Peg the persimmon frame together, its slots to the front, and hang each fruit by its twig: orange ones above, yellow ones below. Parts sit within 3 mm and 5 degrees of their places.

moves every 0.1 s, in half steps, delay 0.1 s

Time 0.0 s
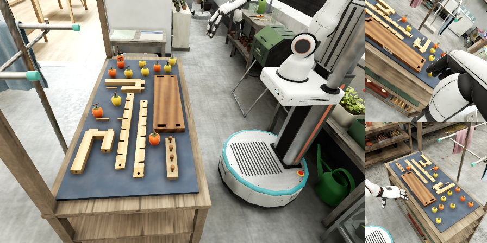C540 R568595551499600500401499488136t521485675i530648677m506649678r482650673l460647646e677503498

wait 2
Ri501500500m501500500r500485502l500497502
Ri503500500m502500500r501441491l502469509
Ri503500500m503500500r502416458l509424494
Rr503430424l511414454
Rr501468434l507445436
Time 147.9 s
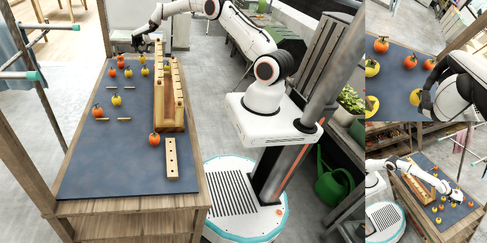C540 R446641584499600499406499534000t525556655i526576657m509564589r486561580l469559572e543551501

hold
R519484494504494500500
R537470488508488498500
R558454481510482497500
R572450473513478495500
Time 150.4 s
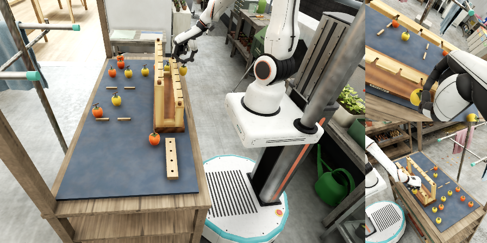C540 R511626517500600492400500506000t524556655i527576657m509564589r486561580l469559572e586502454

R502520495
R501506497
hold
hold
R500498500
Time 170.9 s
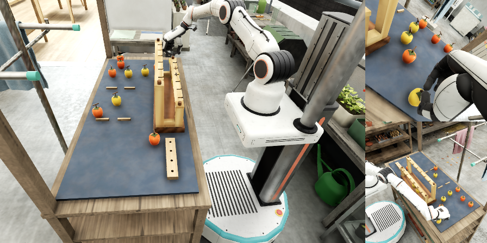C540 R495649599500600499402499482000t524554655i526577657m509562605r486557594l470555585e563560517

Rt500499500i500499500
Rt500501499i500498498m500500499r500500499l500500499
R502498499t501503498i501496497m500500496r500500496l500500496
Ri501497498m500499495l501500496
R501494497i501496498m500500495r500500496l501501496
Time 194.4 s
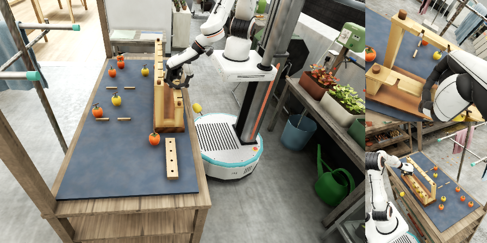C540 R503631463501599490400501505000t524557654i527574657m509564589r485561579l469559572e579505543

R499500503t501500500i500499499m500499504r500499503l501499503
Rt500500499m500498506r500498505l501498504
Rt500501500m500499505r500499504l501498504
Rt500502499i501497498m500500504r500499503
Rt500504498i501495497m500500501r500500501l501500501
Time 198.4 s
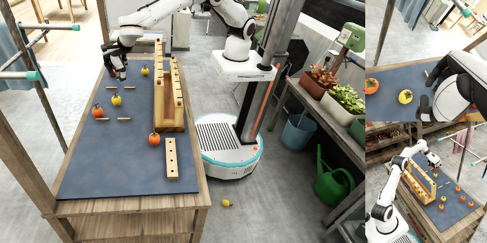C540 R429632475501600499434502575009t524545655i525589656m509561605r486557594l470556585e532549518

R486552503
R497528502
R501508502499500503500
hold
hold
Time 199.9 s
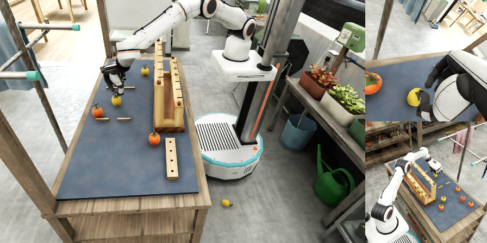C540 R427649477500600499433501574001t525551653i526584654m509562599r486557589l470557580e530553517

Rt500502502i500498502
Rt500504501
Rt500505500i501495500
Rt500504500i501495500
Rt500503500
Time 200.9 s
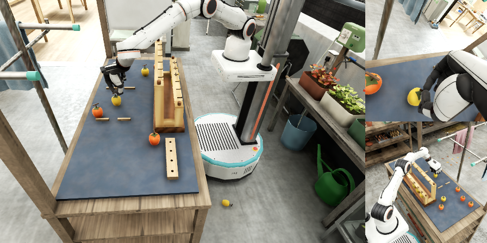C540 R427649477500600499433501574000t524556655i526577658m509561606r486557594l470556584e530553517

Rt501503497i501496497m500500495r500500496l501500496
Rt501504498i501496498r500500496
R501490502t501505498i501495498m500500495r500500496l501501496
R501480502i501495497m500500495r500500496l501501496
R501472502t501506497i501494497r500501496
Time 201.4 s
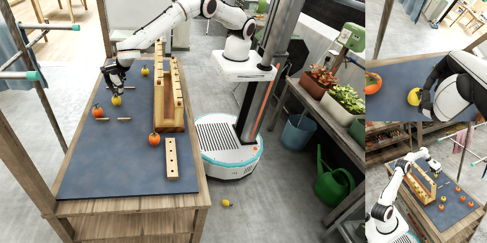C540 R427648477500600499433501574000t525556655i527576657m509562600r486557589l470556580e530553517

R502470503t501507497m500500496r500501496l500501497
R502470503m500500496r500501496l500501497
R501472502
R501484502m500500496r499501497l500501497
hold
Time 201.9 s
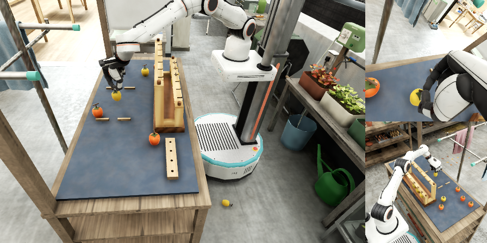C540 R427641477500600499433501574000t525556655i527576657m509562593r486558583l470558575e531550518

Rm500501497r499502498l500501498
hold
R505492502500498500500m500502498r500502498l500501499
R514478501500492500500
R527456499500486500500
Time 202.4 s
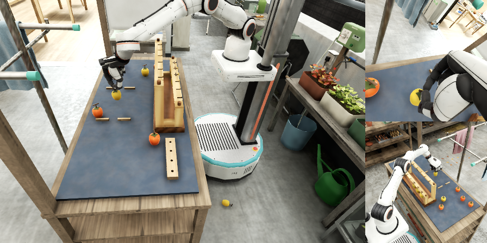C540 R428639477500600499431501572000t525556655i527576657m509564589r486560580l469560572e532547518

R541434495499478498500
R552418491499472498500
R560410489499468498500
R564410487499468498500
R563408485499468498500
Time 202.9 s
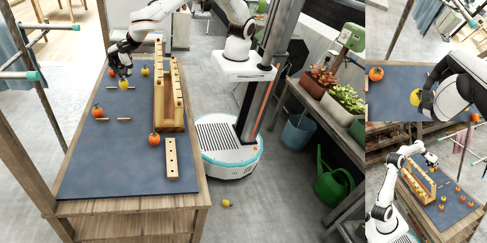C540 R442619474501600499415501552000t525556655i527576657m509564589r486560580l469560572e547525527

R564408482499468498500
R565410481497468499500
R565410481497468499500
R569412479498468501500
R571416478498468501500
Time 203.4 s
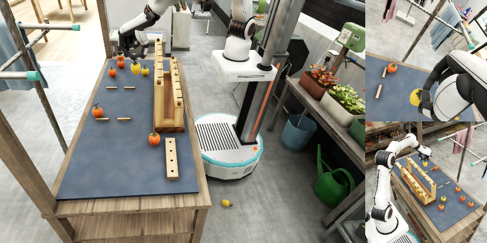C540 R459595468500600498403501524000t525556655i527576657m509564589r486560580l469560572e564510538

R579424478500470500500
R586438481502474499500
R598462482504480500500
R602488486505488502500
R601516484503494498500
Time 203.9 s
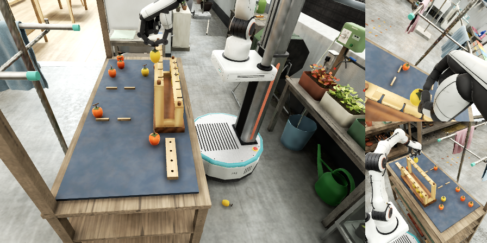C540 R484582463498600501400498502000t525556655i527576657m509564589r486560580l469560572e580503548

R596538482500496496500
R588556480494498494500
R578568479491500492500
R570580477491502492500
R559586474490504494500
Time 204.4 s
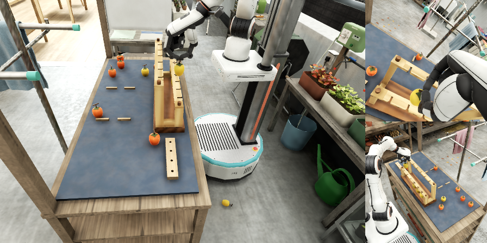C540 R507598456502600496400502500000t525556655i527576657m509564589r486560579l469560572e585502551

R545592470492504498500
R535596469495506498500
R525594472497506502500
R515584478498504504500
R507566489
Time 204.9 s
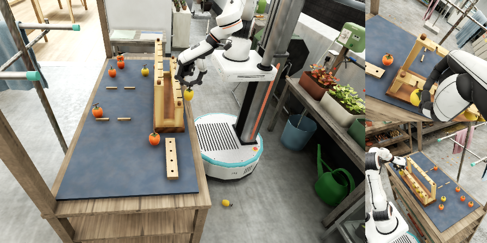C540 R516623448501600492400501505000t525556655i527576657m509564589r486560579l469560572e582506538

R501544497
R501520502
hold
hold
hold
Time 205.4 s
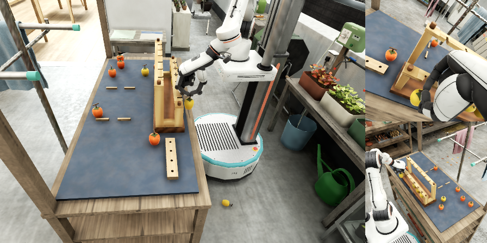C540 R516629447500600492400501505000t525556655i527576657m509564589r486560579l469560572e581507535

R491498500495502498500
R482500496490504499500
R476500498
R479498500
R488496502498500501500
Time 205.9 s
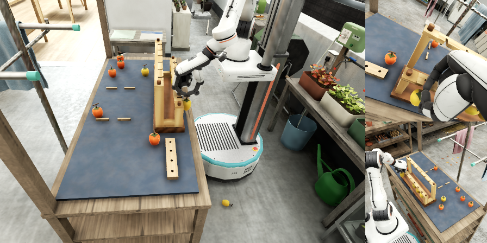C540 R512630446501599487400502506000t525556655i527576657m509564589r486560579l469560572e579508535

R497496502
hold
hold
R491500500
R484500500498500501500
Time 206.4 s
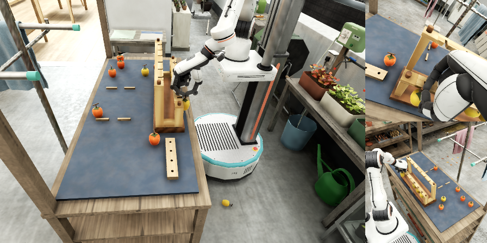C540 R510630446501599487400502506000t525556655i527576657m509564589r486560579l469560572e579508534

R479498500497500499500
R479496500
R482498501
R488500502
R492502502
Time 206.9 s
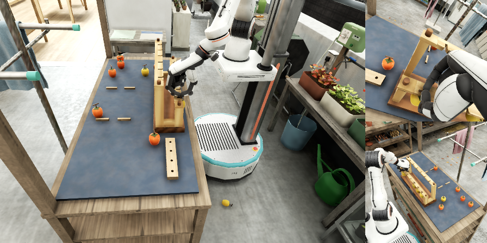C540 R505630445501599486400502506000t525556655i527576657m509564589r486560579l469560572e577508534

R497502502
R500504500
R501502502
R501500502
hold
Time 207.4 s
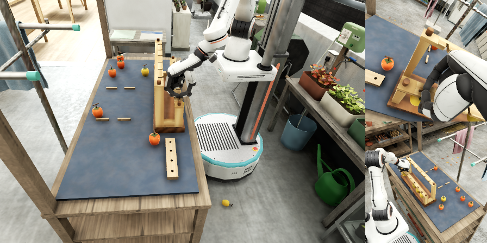C540 R505631445501599486400502506000t525556655i527576657m509564589r486560579l469560572e576509533

hold
Rt501503498i501497498
Rt501500500i500499500
Rt500499500i500501500
R501498502t500498500i500502500
Rt500497500i500503500
Rt500492500i499508500m500498507r500500504l501498505
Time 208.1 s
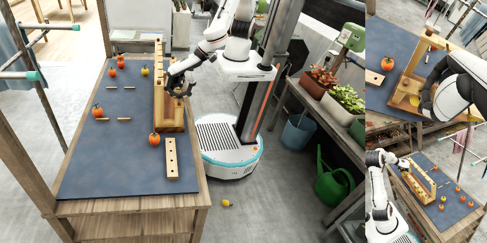C540 R505631445501599486400502506000t525555655i527577657m509564589r486560579l469560572e576509533

Rt500490500i498511500m500499508r500498505l500498504
Rm500499508r500497510l501497508
Rm499500509r500499506l500499505
Rt500499500m499500508r500500505l500501504
Ri500500499m500499505r500500503l501500502
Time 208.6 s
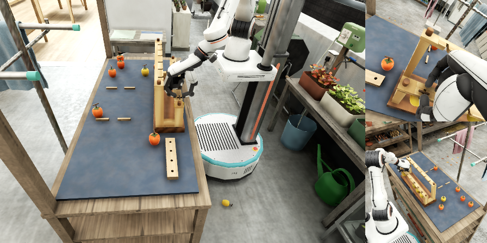C540 R505631445501599486400502506010t525544655i525589657m509562601r486558589l469557580e576509533

Rm500500503r500499504l501500502
R504490502r500500503
R511476503r500500502l500499502
R524464505500498500500
R540456505501496497500
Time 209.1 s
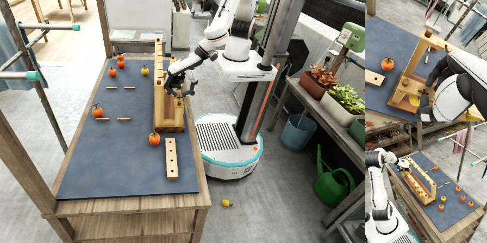C540 R506628445501599486400502506009t525544655i525589656m509562605r486558593l469556583e578507536

R544444512503488494500l501500501
R536432519506478490500l501500501
R521426529506470487500
R508426539509466488500
R495432551510464490500
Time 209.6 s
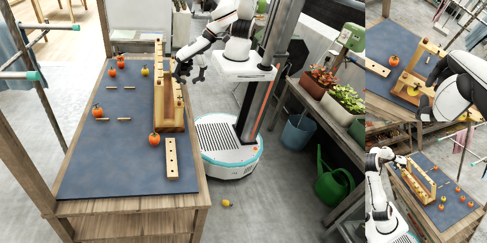C540 R515611451510599491401509488009t525544655i525589656m509562605r486558594l470556585e585502550

R481438559510466494500
R469446568510466497500
R459452574511466499500
R452458578512466500500
R448464575511466503500
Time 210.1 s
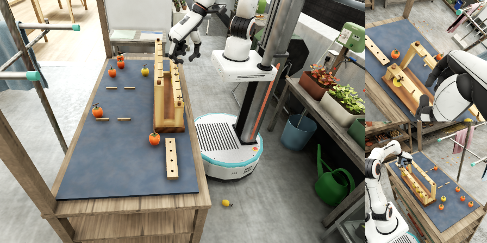C540 R508596469514599505410514458009t525544655i525589656m509562605r486558594l470556585e589500562

R445472573509466504500
R441480570509464504500
R437490568510464501500
R434500563508466502500
R427510558506466503500
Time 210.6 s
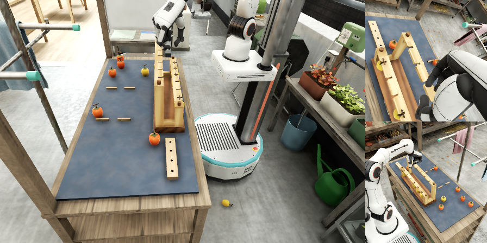C540 R492591488508598516429517432009t525544655i525589656m509562605r486558594l470556585e587500563

R422520553506464503500
R422530553503464501500
R429538557500464500500
R437544563498464501500
R447548569497464499500
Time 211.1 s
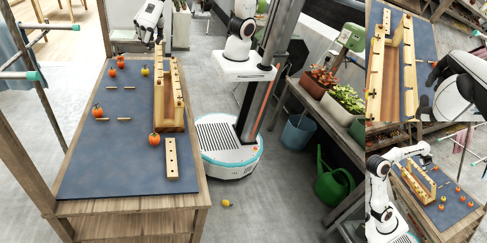C540 R471599502501598520455519412009t525544655i525589656m509562605r486558594l470556585e571503559

R457552575494466497500
R467558581490466494500
R476558583490466494500
R479558585491466496500
R480560587491466496500
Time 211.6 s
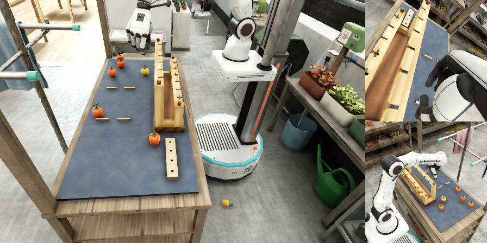C540 R460614523499599512487512402009t525544655i525589656m509562605r486558594l470556585e553510562

R481560589491466496500
R483558588491466496500
R485556587492466498500
R486556581492468498500
R488556571493472499500
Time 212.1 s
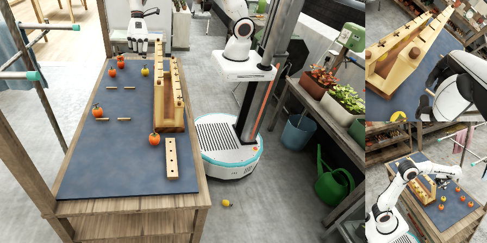C540 R454630546499600502520502402009t525544655i525589656m509562605r486558594l470556585e534523572

R490550552497480499500
R496540525500488500500
R499526507
R501510502
hold
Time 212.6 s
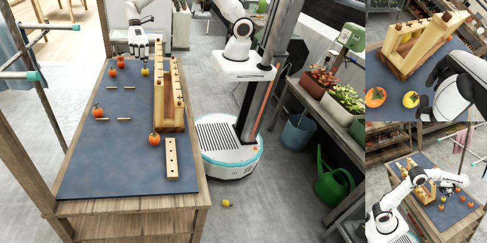C540 R452641555499600499533499405009t525544655i525589656m509562605r486558594l470556585e528530575

hold
hold
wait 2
R503498498
hold
hold
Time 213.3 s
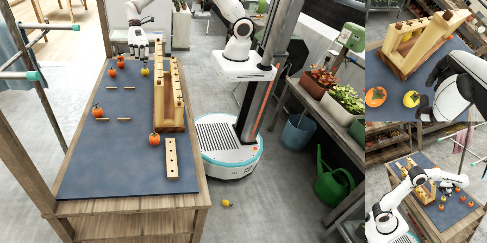C540 R452641555499600499532500405009t525544655i525589656m509562605r486558594l470556585e528530575

hold
R504516500499500498500t500501500
R507530501499498498500t500503499i500497499m500500499r500500498l500500499
R505534502t500501500i500499500m500500501r500499500l500499500
R503526501t500502499i500498499m500500499r500500499l500500499
R503516501t500501500i500499500m500500501r500500501l500500501
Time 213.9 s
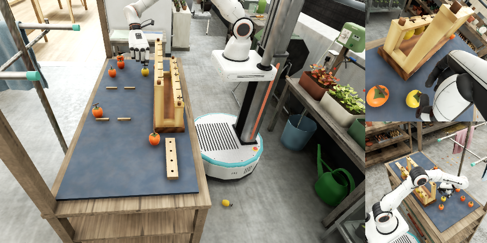C540 R453647555500600499533499406007t525546654i525588656m509561605r486557593l470555584e525533575

Rl501500500
Rt500503499i500497499m500500497r500500497l501500498
Rt499500500i500499500m500501501r500500501l501500500
Rt500501500i500499500m500501500r499500500
Rt500503501i500497501m500500502r500500502l500500502
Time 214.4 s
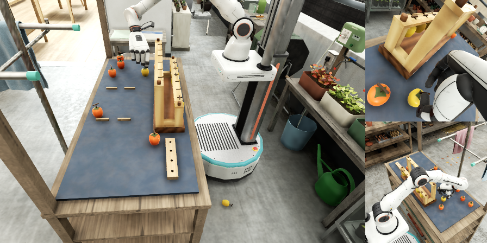C540 R453649555500600499533499406005t524548654i525587656m509562604r486557593l470555584e525533575

Ri500496501m500500501
Rt500504500i501495500
Rt500503500i501495500
Rt500503500i501495500
Rt500503500i500495500
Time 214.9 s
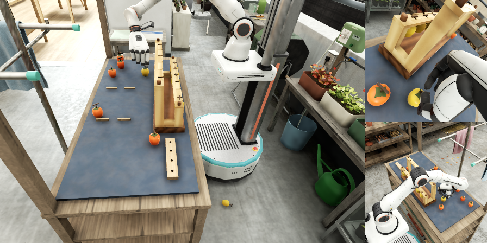C540 R453649555500600499533499406000t525553655i526580657m509562605r486557594l470555585e525533575

Rt500503500i500495500
Rt500504500i501495500
Rt500504500
Rt500500499i500498499
Rt500502498i500496497m500500498r500500498l500500498
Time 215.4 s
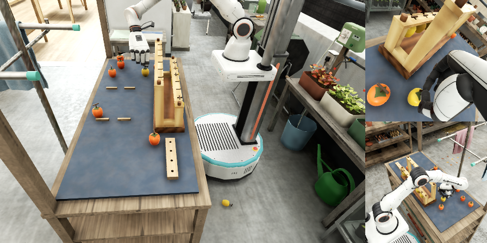C540 R453649555500600499533499406000t525556655i527576658m509562605r486557594l470555585e525533575

Rm500500496r500500496l500500496
Rt501505498i501495497m500500495r500500496l501500496
Rm500500495r500500496l501501496
Rt501506498i501494497m500500495r500500496l501501496
Rt501506497m500500496r500500496
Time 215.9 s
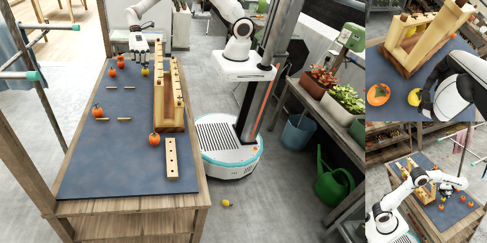C540 R453649555500600499533499406000t525555655i526576657m509562598r486557588l470556579e525533575

R503490501m500500496r499501496l500501497
R503482501m500500496r499501496l500501497
R501474502i501494496m500500496r500501496l500501497
R501472502m500500496r500501496l500501497
R500472500
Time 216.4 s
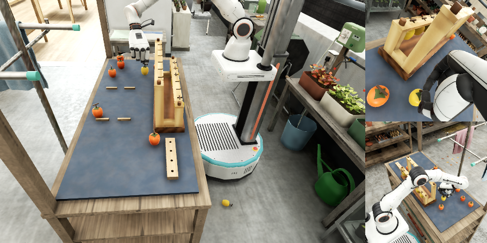C540 R453644555500600499533499406000t524555655i526576657m510562592r486558582l469558574e527531575

R502474499m500501497r499502498l500501498
R502482499
hold
Rm500501500r500502499
hold
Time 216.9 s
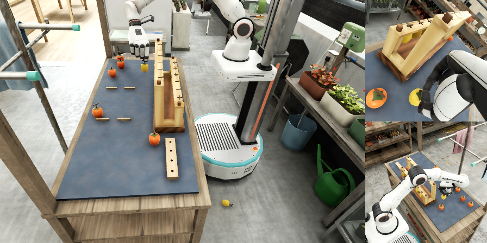C540 R453641555500600499533499406000t524555655i526576657m510563589r486560580l469559572e528530575

R502496499502502499500
R500480488504508500500
R498458476505514502500
R497436463508522502500
R496420452511528503500
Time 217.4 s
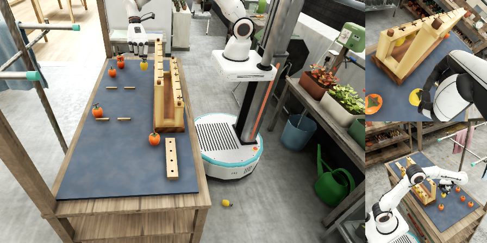C540 R452633550500600503523503403000t524555655i526576657m510564589r486561579l469559572e533525572

R501410444511532503500
R504410442510534506500
R509410442510536506500
R513414442512534505500
R519414441510534506500
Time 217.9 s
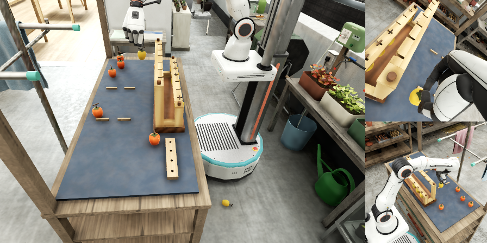C540 R454609535499599515491515402000t524555655i526576657m510564589r486561579l469559572e550511565

R528416440510534506500
R536420443510534506500
R542424440509534508500
R552426438508534509500
R559430437508534509500
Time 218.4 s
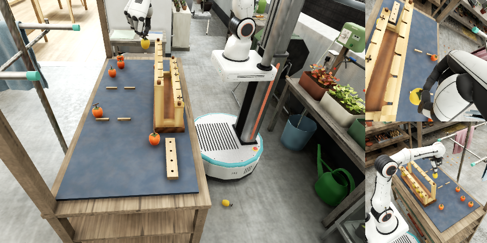C540 R464588519500597524458522412000t524555655i526575657m510564589r486561579l469559572e572503561

R560440439505534509500
R560448436503534510500
R562462435500534509500
R561478433498534508500
R559504434493534508500
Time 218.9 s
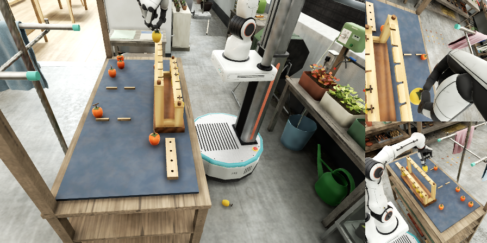C540 R481576501500596527430519431000t524555655i526575657m510564589r486561579l469559572e588500564

R554526437486530508500
R555542443483530507500
R555550451484530504500
R557558454484530500500
R558562456485532497500
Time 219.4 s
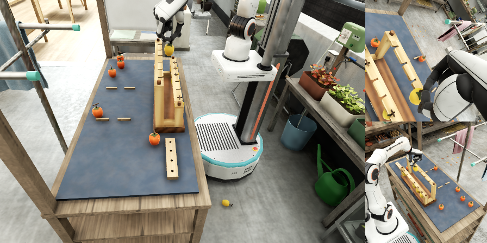C540 R496589485501599514412508453000t524555655i526575657m510564589r486561579l469559572e593500567

R558564460485532497500
R559568462486534496500
R556570461486534496500
R549570461485534497500
R542574460486534499500
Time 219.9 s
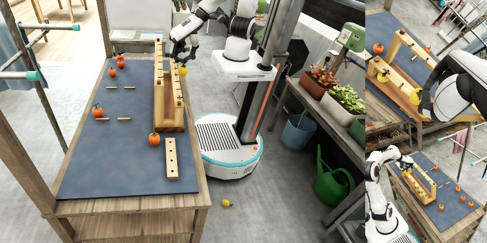C540 R511608472505600500402505482000t524555655i526575657m510564589r486561579l469559572e591500562

R532574463488534502500
R517570470490528503500
R505564476491522505500
R498552488
R498538497498504501500
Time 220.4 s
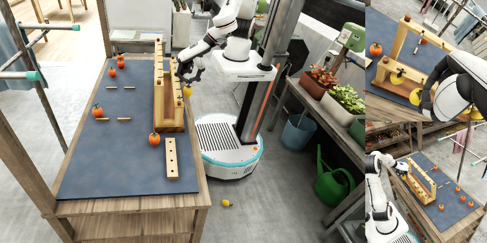C540 R515626464501600492400502505000t524555655i526576657m510564589r486561579l469559572e584503548

R499518503498502501500
R501504502
hold
hold
hold
hold
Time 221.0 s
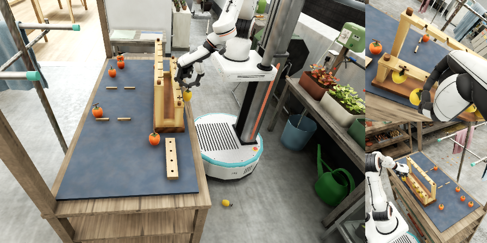C540 R515629464501600491400501506000t524555655i526576657m510564589r486561579l469559572e584503546

R500498504
R498498505
R498498504500502500500
hold
hold
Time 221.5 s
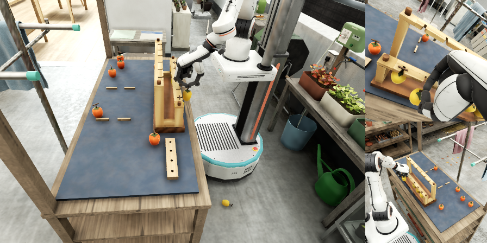C540 R514629464501600491400501507000t524555655i526576657m510564589r486561579l469559572e584503546

R494500501
R486504499
R477502499
R475500500498500501500
R475498500
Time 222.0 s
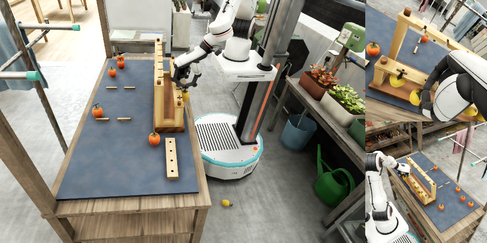C540 R510630463501600491400502506000t524555655i526576657m510564589r486561579l469559572e582504545

R475498500
R477498499
R479498500
R485500502
R492502502
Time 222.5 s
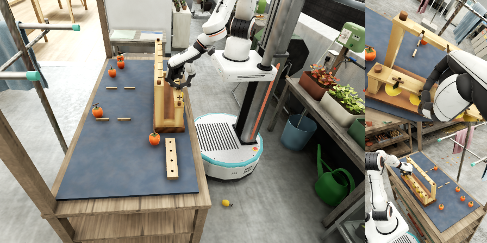C540 R504630463501600491400502506000t524555655i526576657m510564589r486561579l469559572e579505543

R498504501
R501504502
R501502502
hold
hold
